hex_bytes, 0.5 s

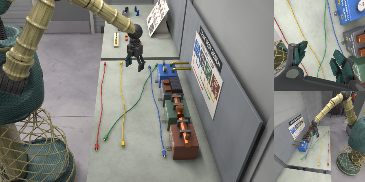R -2 875 1380, 1 100 2, 82 1 -57, 81. Base. Camera 1938, 1 61 79, 100 -1 0

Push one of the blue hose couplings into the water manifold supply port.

CD3631ACB81781A52355C800800800
